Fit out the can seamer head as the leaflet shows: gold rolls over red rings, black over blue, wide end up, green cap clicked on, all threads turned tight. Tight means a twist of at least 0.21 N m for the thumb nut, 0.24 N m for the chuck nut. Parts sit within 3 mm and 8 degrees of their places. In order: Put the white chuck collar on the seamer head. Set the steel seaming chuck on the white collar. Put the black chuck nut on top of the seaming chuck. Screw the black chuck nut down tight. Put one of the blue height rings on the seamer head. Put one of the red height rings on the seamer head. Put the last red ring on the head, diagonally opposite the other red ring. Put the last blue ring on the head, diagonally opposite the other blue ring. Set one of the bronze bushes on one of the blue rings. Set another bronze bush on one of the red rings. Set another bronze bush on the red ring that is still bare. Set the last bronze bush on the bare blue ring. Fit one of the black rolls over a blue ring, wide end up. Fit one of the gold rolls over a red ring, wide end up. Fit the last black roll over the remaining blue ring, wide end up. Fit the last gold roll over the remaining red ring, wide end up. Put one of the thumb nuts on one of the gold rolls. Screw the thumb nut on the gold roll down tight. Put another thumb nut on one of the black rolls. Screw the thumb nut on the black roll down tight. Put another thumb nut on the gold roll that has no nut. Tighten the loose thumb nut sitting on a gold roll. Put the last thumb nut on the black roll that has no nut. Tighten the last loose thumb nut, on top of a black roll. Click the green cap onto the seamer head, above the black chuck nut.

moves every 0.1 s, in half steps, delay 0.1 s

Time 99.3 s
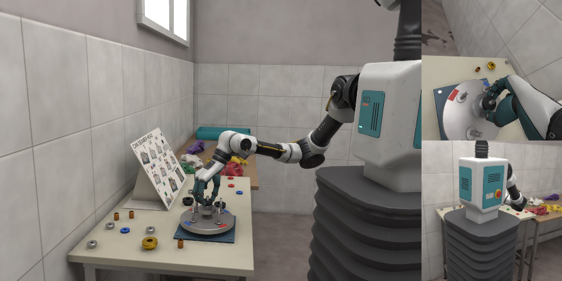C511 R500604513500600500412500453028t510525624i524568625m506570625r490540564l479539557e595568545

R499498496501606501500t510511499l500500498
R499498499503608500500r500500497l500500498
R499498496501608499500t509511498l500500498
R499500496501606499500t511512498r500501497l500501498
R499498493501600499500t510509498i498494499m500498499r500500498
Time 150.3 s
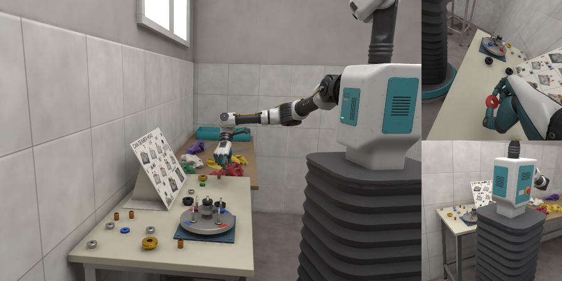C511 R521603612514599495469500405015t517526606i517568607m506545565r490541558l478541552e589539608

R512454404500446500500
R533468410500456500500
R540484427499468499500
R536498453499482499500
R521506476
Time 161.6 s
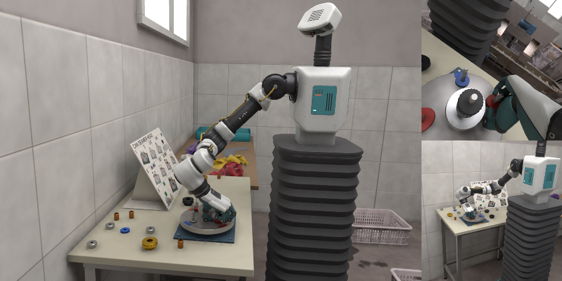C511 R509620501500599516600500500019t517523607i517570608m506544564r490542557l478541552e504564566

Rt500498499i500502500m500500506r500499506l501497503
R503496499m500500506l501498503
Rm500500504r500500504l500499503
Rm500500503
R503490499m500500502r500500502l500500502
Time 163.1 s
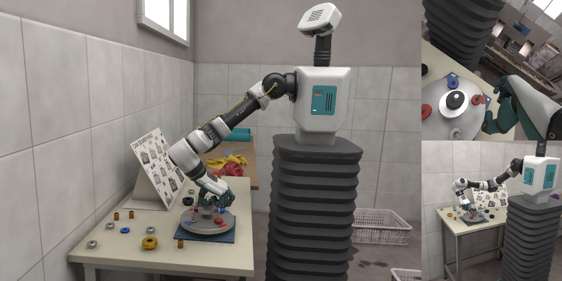C511 R503603489501599515600499495026t517518606i517576608m506543574r490540566l479539559e502560551

R431486411502546501500
R423488420499558502500
R415490434499568502500
R414492449499574502500
R417492467498578503500
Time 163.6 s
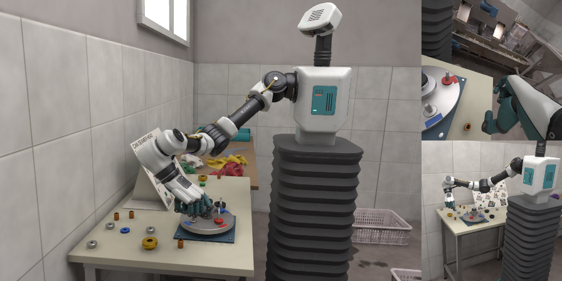C511 R485601468509599515587499450026t517518606i517576608m506543574r490540566l479539559e503552534

R423496482498578503500
R426498497499578502500
R429500508499580502500
R434500516501580503500
R436502524501578503500
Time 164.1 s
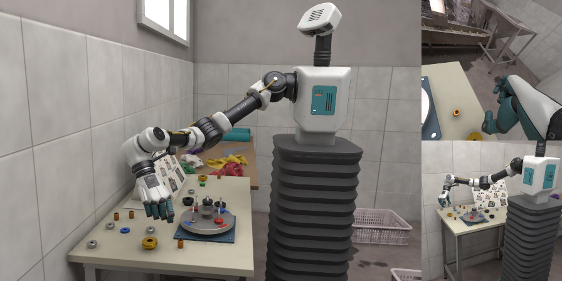C511 R466601464515599506536500407026t517518606i517576608m506543574r490540566l479539559e496550547

R440506533499576502500
R444508538499574502500
R450508540499570502500
R457506540499564502500
R463508541499558502500
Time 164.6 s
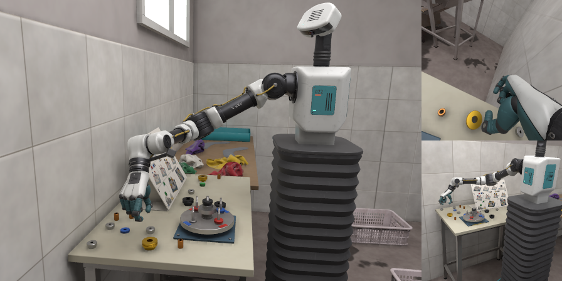C511 R451603472515599496473501404026t517518606i517576608m506543574r490540566l479539559e490544568

R466510540500554500500
R468510541500552500500
R468510544500552500500
R471512548500550500500
R471514552500552500500
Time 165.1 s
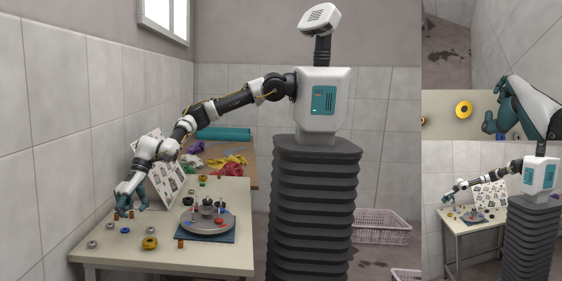C511 R441606482512599490433500426026t517518606i517576608m506543574r490540566l479539559e487537577

R470516557500554500500
R470522566500558500500
R467528575500562500500
R470532573500558500500
R479528557500542500500
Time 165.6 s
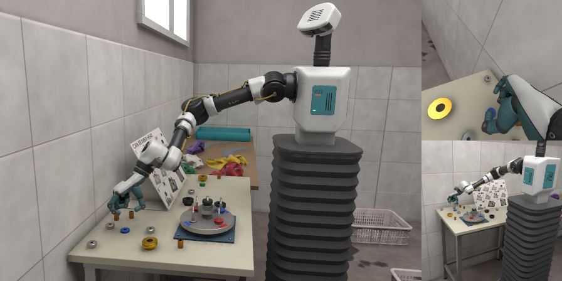C511 R433612497506599486408500462026t517518606i517576608m506543574r490540566l479539559e486534582

R491522536500526500500
R499512518500512500500
R502504505
R502500501
hold
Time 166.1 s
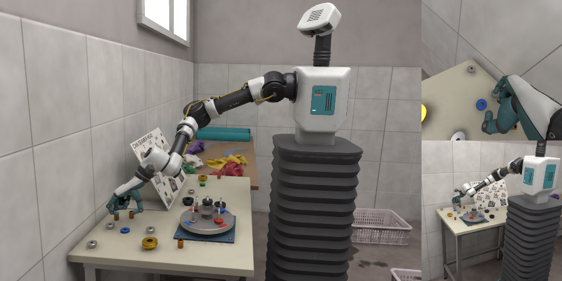C511 R430618505503599484402500483026t517518606i517576608m506543574r490540566l479539559e488538584

hold
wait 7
R502494501
hold
R504494500
hold
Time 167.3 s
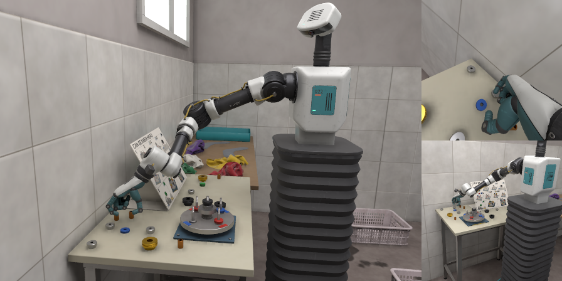C511 R430618505503599484402500483026t517518606i517576608m506543574r490540566l479539559e488538584

hold
R501504498501508503500
R500516496501512503500
R503530495502514501500
R504536493500510500500
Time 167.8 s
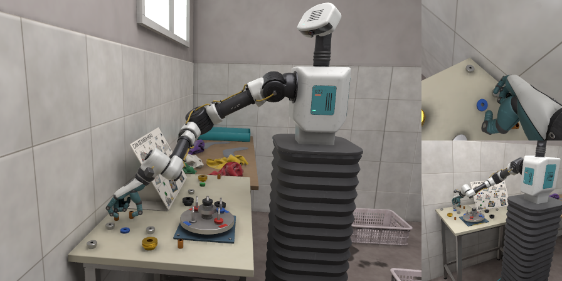C511 R429621504501599485401500489026t517518606i517576608m506543574r490540566l479539559e493547582

R505540491500508500500
R504540493
R503532495
R502522497t500505500i500494500
R502510497t500506501i500498500
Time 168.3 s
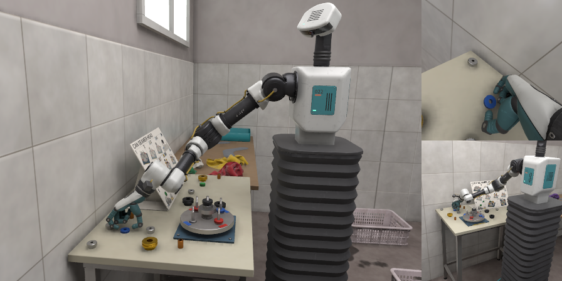C511 R430630503501599485400500492025t516519606i517575608m506543574r490540566l479539559e500559576

R504504497t500503500i500497499m500500498r500500499l500500499
R503500499t501507500i501495500m500500501r500500501l500500501
Rm500500501
R502498501t501506500m500500501
Rt500497499i500499499l501500500
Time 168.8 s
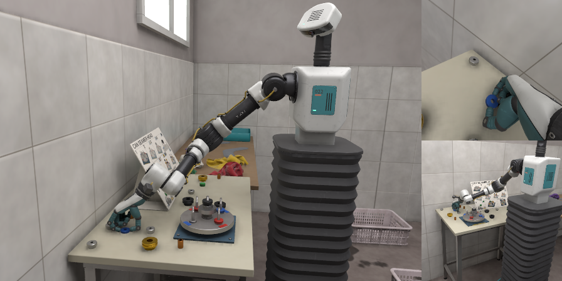C511 R430631502501599485400500492015t517526607i517570608m506543575r490540566l478539560e501560575

Rt499499499i500497498m500500497r500500498l501500498
Ri500496498r500500497
Rt500503499m500500497l500500497
Ri500497500m500500497r500500497
Rt500503500i500496500m500500497r500500497l500500498
R502490501m500500497l501501498
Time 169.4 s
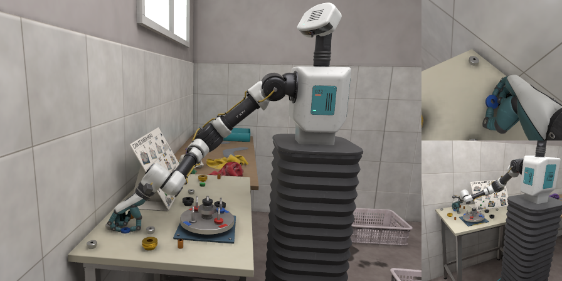C511 R430632503501599485400500492016t517525606i517568607m506543571r491540563l479539557e501560576

R502480501m500500497r500500497l501501498
R501458494500496500500t501503499m500500497l500501498
R496432482500492500500
R492416466500480500500i501496498m500501498r499501498l500500498
R491412447500462500500
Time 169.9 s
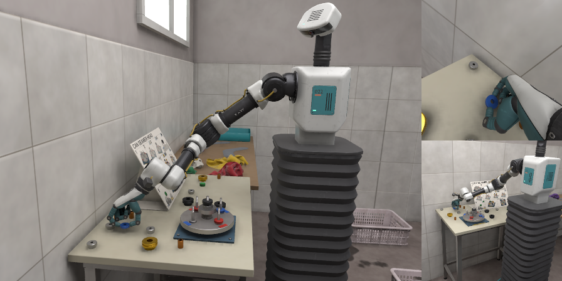C511 R429624501501599485400500490015t517525606i517568608m506544566r491540560l479541554e497555578

R497424436500446500500
R505438438500440500500
R512452450500438500500r500502499l500501499
R520460461500440500500
R524468470500442500500
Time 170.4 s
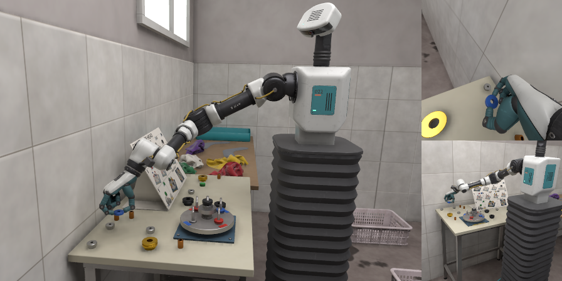C511 R429608487508599487414500449016t517525606i517568607m506545565r490541558l479541552e489543575

R527472476500444500500
R529476482498446499500
R533478486500446500500
R538480489500444500500
R541480493500442500500
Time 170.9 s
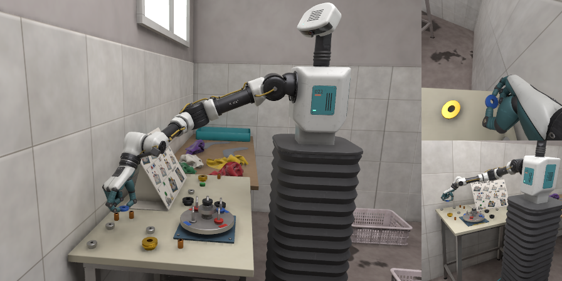C511 R436602481513599493453500412016t518525606i517568607m506545565r490543557l478541552e486536571

R546480496500438500500
R551482499500434500500
R557484505498430499500
R563486510498428499500
R566488517500426500500
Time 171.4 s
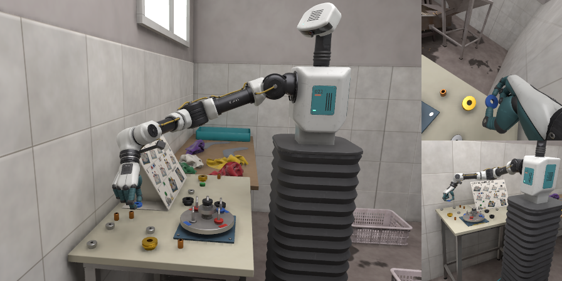C511 R447598481515599500501500400016t518525606i517568607m506545565r490543557l478541552e486536567

R570490523500426500500
R572494527500426500500
R575496533500426500500
R580502541503426499500
R583506549503426499500
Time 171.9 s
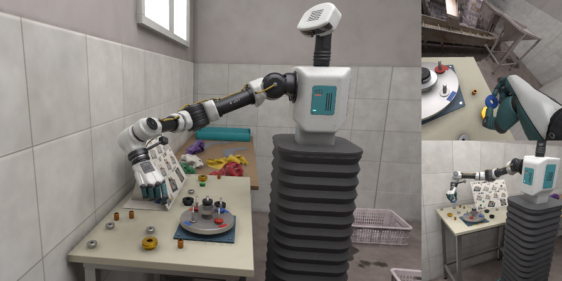C511 R465597487511599509566499425016t518525606i517568607m506545565r490543557l478541552e487539564

R582510553502428501500
R584514559502430501500
R574518556503442499500
R557518546503458499500
R533514530503474499500
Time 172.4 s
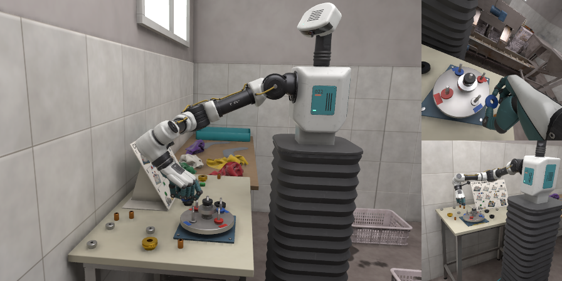C511 R483600499505599514595500470016t518525606i517568607m506545565r490543557l478541552e487539568

R518510517500486500500
R508506507
hold
hold
hold
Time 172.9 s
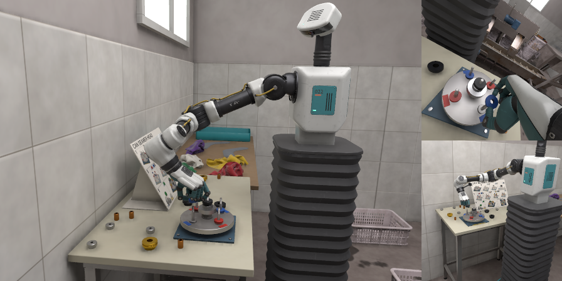C511 R487603503503599515598500482016t518525606i517568607m506545565r490543557l478541552e487540570

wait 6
R504498500
hold
hold
hold
R503502499
R501510498
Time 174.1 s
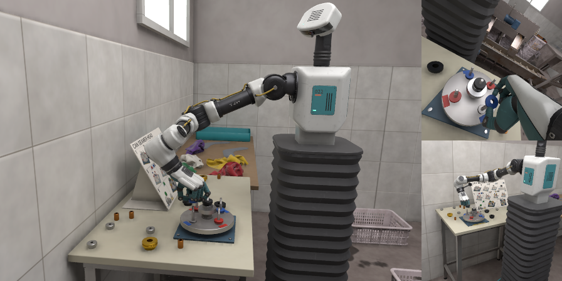C511 R488604503503599515598500482016t518525606i517568607m506545565r490543557l478541552e488540570

R501514498
R501512498
R503510499
R503512499
R502514501
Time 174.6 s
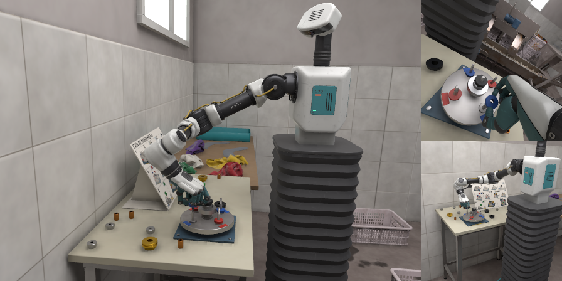C511 R487607503503599515598500482016t518525606i517568607m506545565r490543557l478541552e489544569

R503514502
R502514501
R503516499
R503516499
R502514501
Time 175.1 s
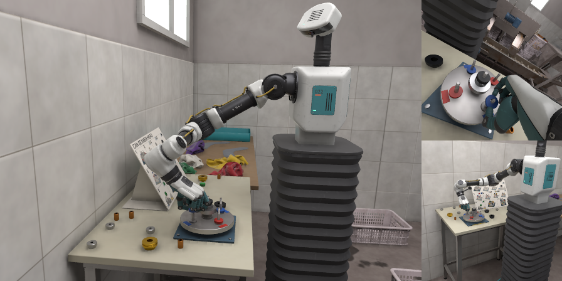C511 R487612503503599515598499482016t518525606i517568607m506545565r490543557l478541552e492549567

R503514499
R503516499
R503516499
R503516502
R503514502t499503499
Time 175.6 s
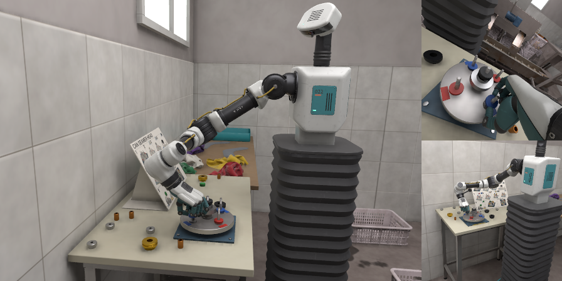C511 R487617503503599515598499482016t518525606i517568607m506545565r490543557l478541552e494552566

R502514501
R503512499
R503506499
hold
hold
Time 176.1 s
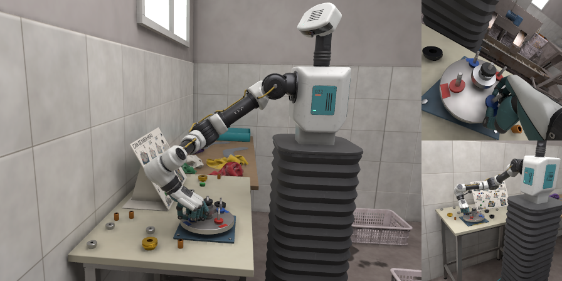C511 R487620503503599515598499482016t517525606i518568607m506545565r490543557l478541552e496555565

Rt500502499i500497499
Rt500501500i500499500
Rt500499500i500501500
Rt500496500i500503500
Rt499494502i499505500
Rt499494501i499505500m500499504r500500502l500500502
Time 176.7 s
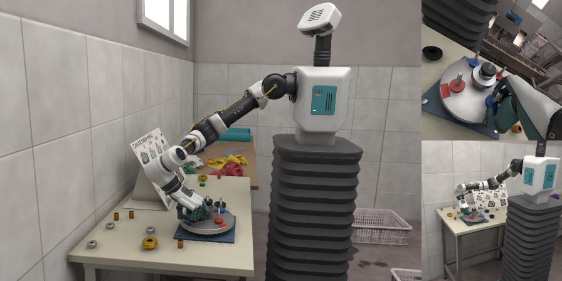C511 R487620503503599515598500482018t517524607i517569608m506545565r490543557l478541552e496555565

Rt500498500m500500506r500497504l500499503
Rm500500506r500497504
Rt500501499m500500505r500499503l501497504
Rm500499504r500500502
R502494501r500500502l501499503
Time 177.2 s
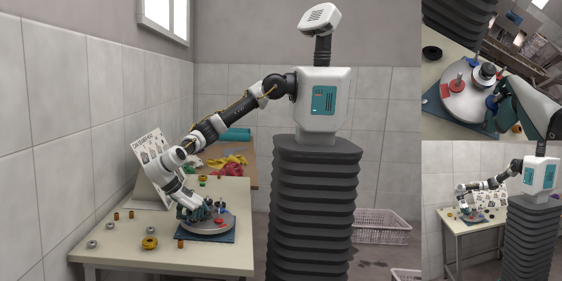C511 R487620503503599515598500482025t516519607i516574608m506544572r490540561l478540555e496555565

R502484501m500500501r500500502
R502472501r500500502
R502452501r500500502l500500501
R502438501r500500502l500500501
R503442502l500500501
